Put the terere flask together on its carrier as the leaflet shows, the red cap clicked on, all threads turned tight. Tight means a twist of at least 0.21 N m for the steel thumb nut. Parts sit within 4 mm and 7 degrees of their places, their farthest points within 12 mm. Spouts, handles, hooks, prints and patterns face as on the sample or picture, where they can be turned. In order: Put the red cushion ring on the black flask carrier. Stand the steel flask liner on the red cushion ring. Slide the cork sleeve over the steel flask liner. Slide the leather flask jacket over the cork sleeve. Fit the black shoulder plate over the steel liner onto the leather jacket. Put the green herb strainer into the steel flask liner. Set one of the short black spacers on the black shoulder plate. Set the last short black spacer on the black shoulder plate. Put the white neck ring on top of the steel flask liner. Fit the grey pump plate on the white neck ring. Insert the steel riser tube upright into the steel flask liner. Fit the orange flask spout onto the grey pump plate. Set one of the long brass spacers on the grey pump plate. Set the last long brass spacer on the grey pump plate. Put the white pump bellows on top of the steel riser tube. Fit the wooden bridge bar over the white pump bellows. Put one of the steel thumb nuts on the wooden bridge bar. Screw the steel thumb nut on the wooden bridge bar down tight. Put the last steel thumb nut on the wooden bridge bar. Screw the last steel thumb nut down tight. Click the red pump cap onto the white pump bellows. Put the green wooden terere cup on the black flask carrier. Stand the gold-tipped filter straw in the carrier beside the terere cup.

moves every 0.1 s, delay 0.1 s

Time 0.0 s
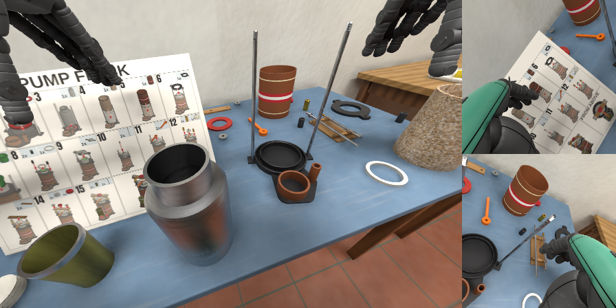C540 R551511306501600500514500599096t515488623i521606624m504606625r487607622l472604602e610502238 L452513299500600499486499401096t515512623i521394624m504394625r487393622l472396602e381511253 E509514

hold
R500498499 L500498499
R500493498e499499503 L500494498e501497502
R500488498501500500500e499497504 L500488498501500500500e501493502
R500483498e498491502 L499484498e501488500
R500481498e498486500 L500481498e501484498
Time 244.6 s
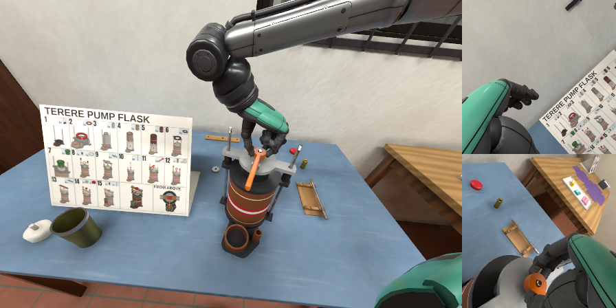C540 R522557321506600496597495523020t515530624i524564625m506566625r490543556l478541551e571487292 L386502278510594534472535410096t515512623i521394624m504394625r487393622l472396602e376538202 E481527

hold
R500501500t500512497i499494498m500493498
R500500500t500504499i499498499m500498499
Rt500499500i500501500m500501500
R500499500t500499500i500501500m500501500
R500490500t500499500i500502500m500502500
R500481500t500498500i500502500m500502500
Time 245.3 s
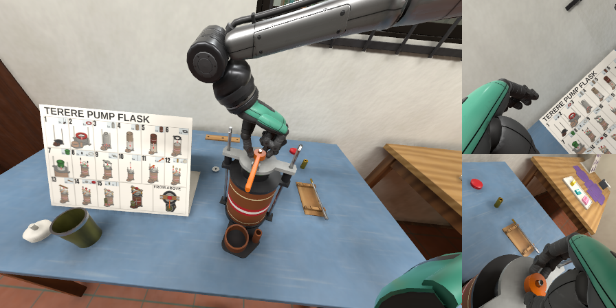C540 R522557321506600496597495523024t515527624i524565625m506568625r490543556l478541551e571488292 L386502278510594533472535410096t515512623i521394624m504394625r487393622l472396602e376538202 E481527

R500476499t500494500i500506500m500505500r500499501l500499501e500492492
R500478499t500492500i500508500m500506500r500499502e500492492
R500486500m500504500r500498506l500499504
Rr500499504
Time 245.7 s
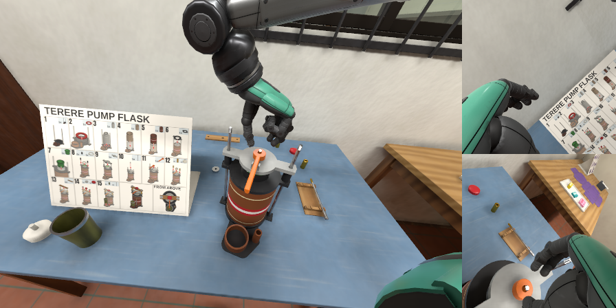C540 R522548321506600496597495523037t515521624i524572625m506573625r490542557l478541552e571485289 L386502278510594534472535410096t515512623i521394624m504394625r487393622l472396602e376538202 E481527

R500499500l501499506
Rr500498503
Rl501499504
Rr500499503
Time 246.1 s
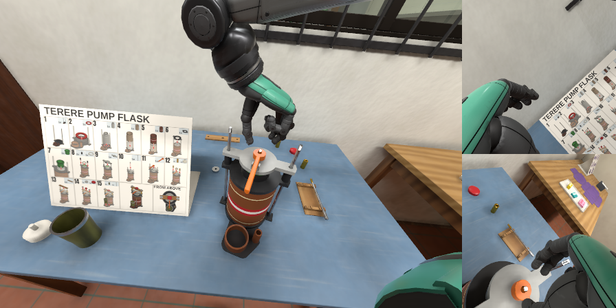C540 R522547321506600496597495523040t515519624i524574625m506574625r490539563l478539558e571485288 L386502278510594533472535410096t515512623i521394624m504394625r487393622l472396602e376538202 E481527

hold
R504497503500498500500t500503500i500499500m500499500r500501502
R512490509500494500500t500507499i499497500m500497499r500501500l500501499
R523482517500489500500t500502500i500499500m500499500r500501501l500501500
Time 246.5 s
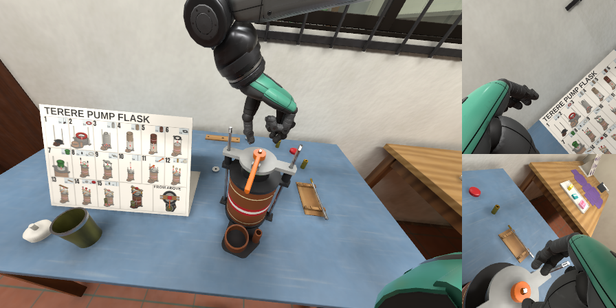C540 R523546322506600496597495526038t515521624i524574625m506574625r490539565l479539560e572485288 L386502278510594533472535410096t515512623i521394624m504394625r487393622l472396602e376538202 E481527

R534474525501484500500t500498500l500500501
R543474532501480501500l500500501
R548481537501478501500e550530495
R551489539501478501500e550542498
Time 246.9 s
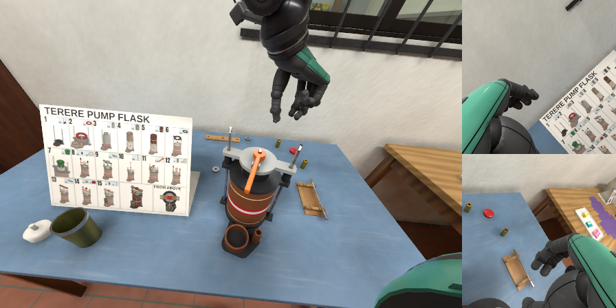C540 R537536333505600498588497548037t515521624i524573625m506573625r490540566l478539560e586488285 L386502278510594534472535411096t515512623i521394624m504394625r487393622l472396602e376538202 E481527

R553496540501478500500e546546496
R554499541501478500500e540546493
R553500541501479500500e533543491 Le500501503
R552506539501478501500e528539488
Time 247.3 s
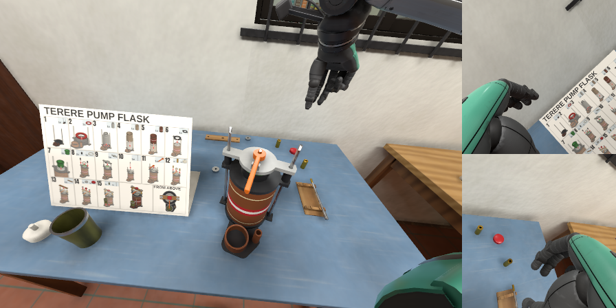C540 R559534350504600499568498573038t515520624i524573625m506573625r490540566l478539560e605506283 L386502278510594534472535410096t515512623i521394624m504394625r487393622l472396602e376538202 E481527

R550517537501476501500e524538487
R543532532501475501500e523538483
R532548524501476500500
R522558517501477500500
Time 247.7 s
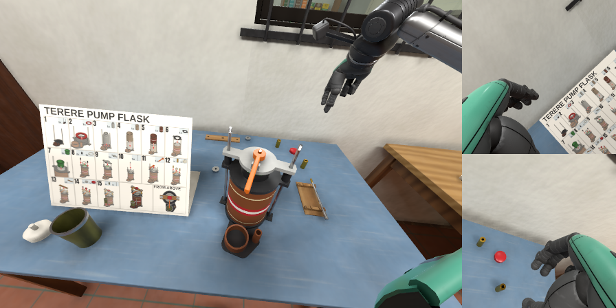C540 R578544364502600500539499592038t515520624i524573625m506573625r490540566l478539560e615522278 L386501278510594534472535411096t515512623i521394624m504394625r487393622l472396602e376538202 E481527

R516563513501477501500
R514564511500478501500
R514564511500478501500
R514563511500479502500
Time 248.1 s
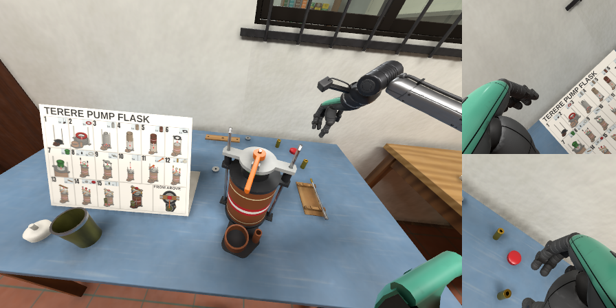C540 R585570370502600500508500600038t515520624i524573625m506573625r490540566l478539560e621533271 L386501278510594534472535410096t515512623i521394624m504394625r487393622l472396602e376538202 E481527

R513562510500480502500
R510554507501485501500
R505541504501492500500
R502525502
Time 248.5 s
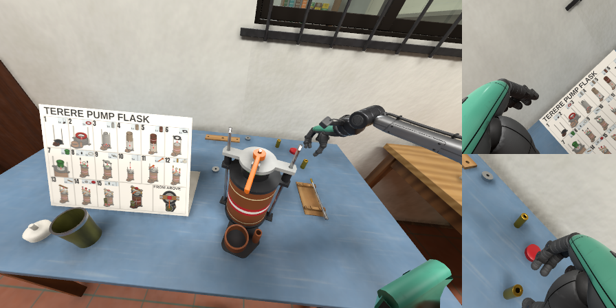C540 R590594373501600500483500598038t515520624i524573625m506573625r490540566l478539560e621536270 L386501278510594533472535410096t515512623i521394624m504394625r487393622l472396602e376538202 E481527

R500511500500499501500
hold
hold
R500507500
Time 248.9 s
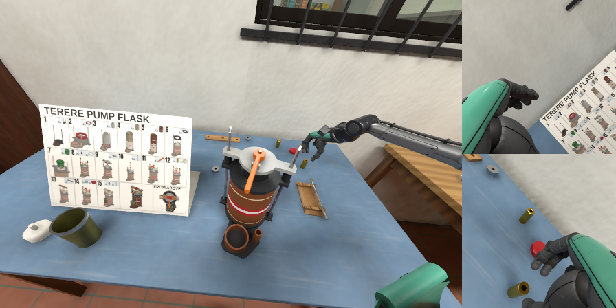C540 R590598374500600500481500598038t515520624i524573625m506573625r490540566l478539560e621536270 L386501278510594534472535410096t515512623i521394624m504394625r487393622l472396602e376538202 E481527

R499514501
R499518501
R500518500
R501516499
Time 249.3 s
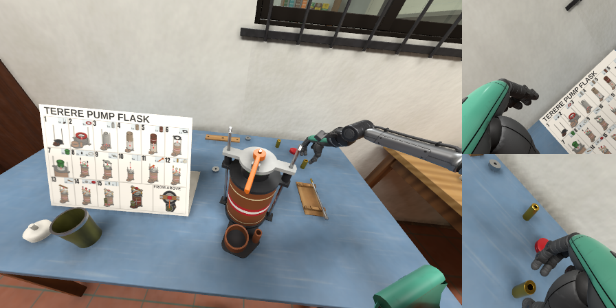C540 R590604374500600500481500598038t515520624i524573625m506573625r490540566l478539560e620536272 L386502278510594533472535410096t515512623i521394624m504394625r487393622l472396602e376538202 E481527

R500512500
R500507500
hold
hold
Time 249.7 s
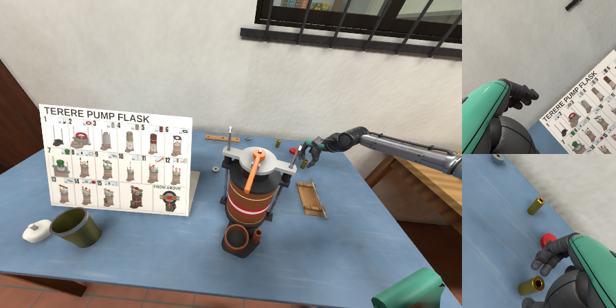C540 R590608374500600500481500598038t515520624i524573625m506573625r490540566l478539560e620537273 L386501278510594533472535410096t515512623i521394624m504394625r487393622l472396602e376538202 E481527

hold
Rt500505500i500495500m500496500
hold
Ri500495500m500495500
Rt500504500i500495500m500496500
Ri500495500m500496500
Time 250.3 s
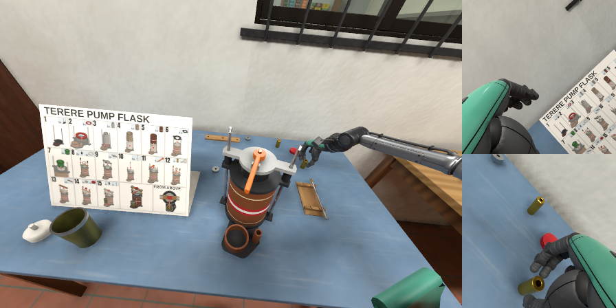C540 R590608374500600500481500598029t515525624i524568625m506569625r490540566l478539560e620537273 L386501278510594533472535410096t515512623i521394624m504394625r487393622l472396602e376538202 E481527

Rt500503500i500495500m500496500
Rt500504500i500495500m500496500
Ri500495500m500496500
Rt500504500i500495500m501495500
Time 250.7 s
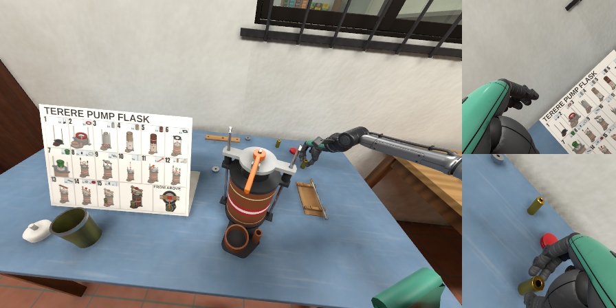C540 R590608374500600500481500598019t515528624i524562625m506563625r490540566l478539560e620537273 L386501278510594533472535410096t515512623i521394624m504394625r487393622l472396602e376538202 E481527

Rt500504500i500495500m501495500
Rt500499500i499500500m500498500
Rt500506499i499497499m499498499l501500499
Rt501513496i498494497m499496497r500500497l501500497
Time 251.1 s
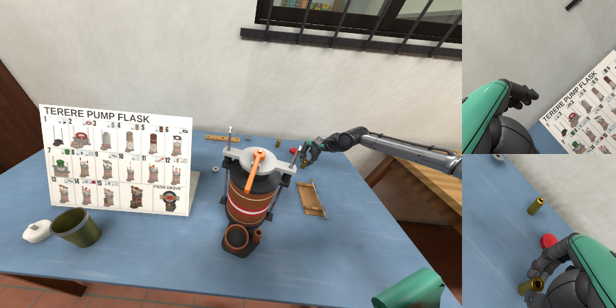C540 R590608374500600500481500598014t515530625i524558626m507560626r490540566l478539560e620537273 L386501278510594534472535410096t515512623i521394624m504394625r487393622l472396602e376538202 E481527

Rt501518494i498491497m500493496
Rr500500497l501500497
Ri499491497m500492497r500500497l501500498
R500494500t501515495l500500498
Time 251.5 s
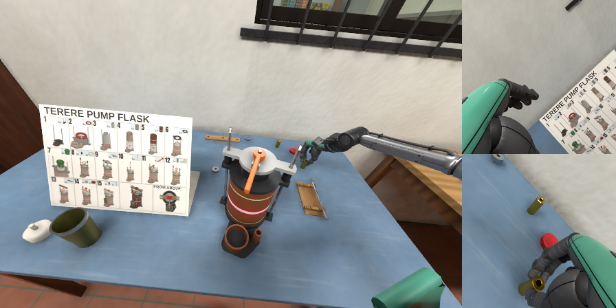C540 R590608374500600500481500598011t516533624i523558625m506560625r490540563l479540557e620537273 L386501278510594533472535410096t515512623i521394624m504394625r487393622l472396602e376538202 E481527

R500485500r500500497l500500498
R500478500t500510497i498494498m500494498l500500498
R500475500r500501497l500501498
R500480500t500512497i498493498m500493497l500501498
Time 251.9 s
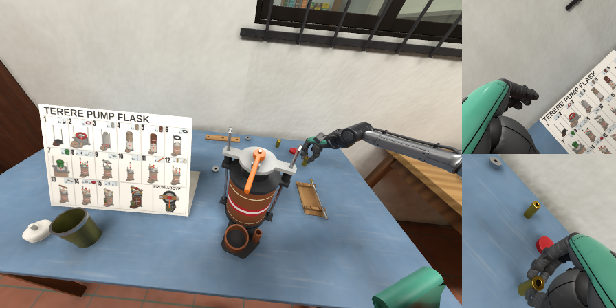C540 R590603374500600500481500598011t516533624i524557625m506560625r490540560l479540554e620537271 L386501278510594533472535410096t515512623i521394624m504394625r487393622l472396602e376538202 E481527

Rt501514496r500501498l500501498
R499497500t501516495i498491497m499492496l500501498
Rr500501499
hold
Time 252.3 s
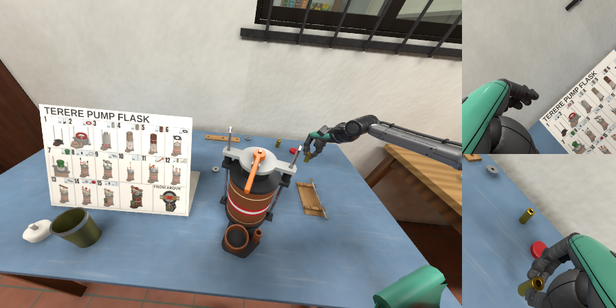C540 R590598374500600500481500598011t516533624i524557626m506559625r490541557l478541552e621536271 L386501278510594533472535410096t515512623i521394624m504394625r487393622l472396602e376538202 E481527

Rr499501499
R500498499
R499489497500497500500
R496476495500493500500
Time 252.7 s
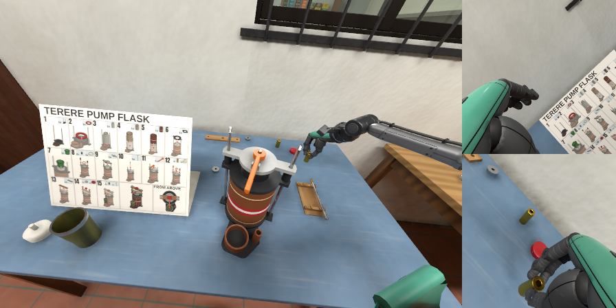C540 R590598374500600500481500598011t516533624i524557626m506559625r490542556l478542551e621536271 L386501278510594533472535410096t515512623i521394624m504394625r487393622l472396602e376538202 E481527

R493459492500487500500
R491445489500483500500
R490438486500481501500
R489436486500480501500
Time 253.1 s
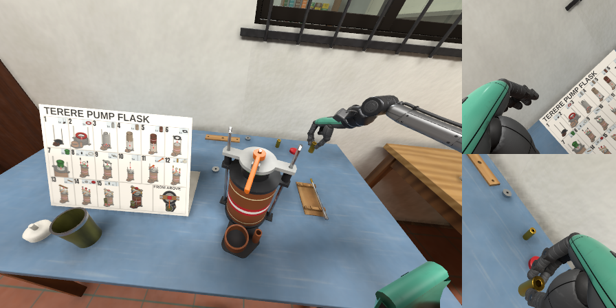C540 R587579370500600500462500593011t516533624i524557626m506559625r490542556l478542551e622536268 L386501278510594533472535410096t515512623i521394624m504394625r487393622l472396602e376538202 E481527

R489435486500480501500
R488435487500480501500
R488435487500480500500
R488435486499480500500
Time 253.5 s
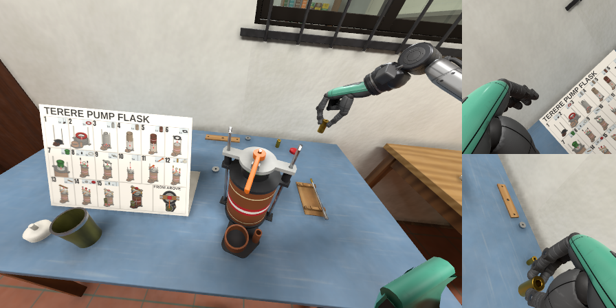C540 R582553364499600501437499578011t516533624i524557626m506559625r490542556l478542551e621533270 L386501278510594533472535410096t515512623i521394624m504394625r487393622l472396602e376538202 E481527

R486437482499479501500e487477516
R481443477500478501500e489476513
R472461467500478500500
R463481456499479500500
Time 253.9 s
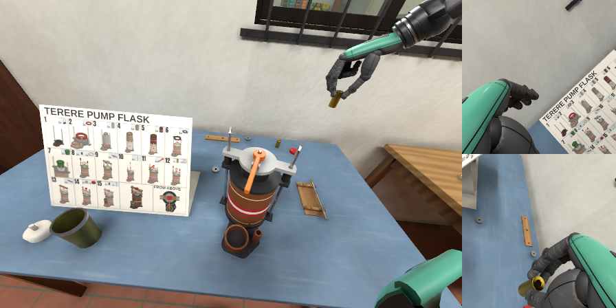C540 R575529356498600500417498555011t516533624i524557626m506559625r490542556l478542551e617525276 L386502278510594533472535410096t515512623i521394624m504394625r487393622l472396602e376538202 E481527

R459493451499479501500t500515495m500493497r500501500
R458498449499480501500
R458500449499480501500
R458500449499481501500
